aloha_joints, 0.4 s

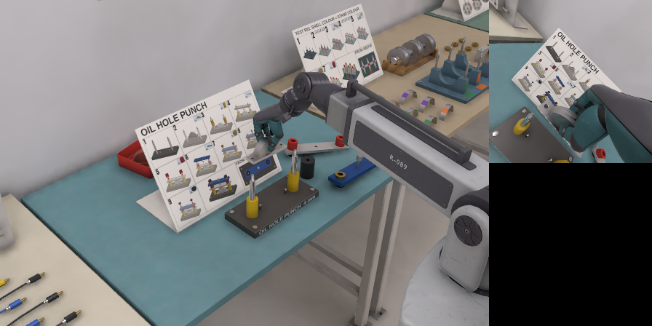R joints 17 92 50 14 -58 -24, 668 -130 1040, 1 0 -100, 100 6 1, 13, tips 18 32 122, 22 61 123, 5 58 124, -13 55 119, -28 58 108. Torso joints 717. Base. Camera -100 891 1858, 52 -64 -57, -77 -64 0
[0.289, 1.612, 0.050, 0.249, -1.005, -0.415, 0.14, 0.018, 0.032, 0.122, 0.022, 0.061, 0.123, 0.005, 0.058, 0.124, -0.013, 0.055, 0.119, -0.028, 0.058, 0.108, 0.717, 0.000, 0.000, 0.000]

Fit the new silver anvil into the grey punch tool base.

[0.288, 1.616, 0.050, 0.247, -1.008, -0.413, 0.00, 0.024, 0.081, 0.085, 0.019, 0.028, 0.107, 0.005, 0.037, 0.112, -0.012, 0.049, 0.117, -0.028, 0.059, 0.108, 0.718, -0.011, -0.018, 0.000]
